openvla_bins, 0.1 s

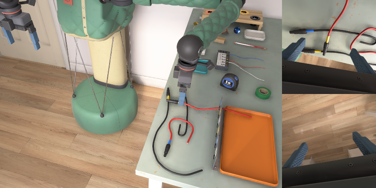R -447 -194 958, 1 73 69, 94 24 -26, 110. L 168 -7 1002, 0 73 68, -23 67 -71, 110. Camera 761, -1 -73 -69

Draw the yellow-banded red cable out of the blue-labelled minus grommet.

128 128 128 128 128 128 255 128 132 132 128 131 131 162
